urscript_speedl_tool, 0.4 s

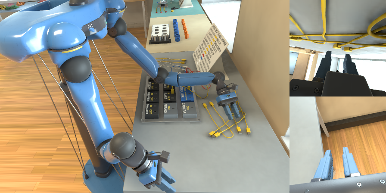R 25 639 359, 59 80 -13, -12 -7 -99, 25. L 394 757 781, 22 59 -78, 96 0 27, 30. Base. Camera 807, -6 60 80, 100 9 0

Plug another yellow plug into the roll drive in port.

speedl(in_tool([0.000, 0.000, 0.000, 0.00, 0.00, 0.00]), a=5) # right
rq_move(188) # right
speedl(in_tool([0.000, 0.000, -0.001, 0.00, 0.00, 0.00]), a=5) # left
rq_move(66) # left
set_base([0.000, 0.000, 0.000])
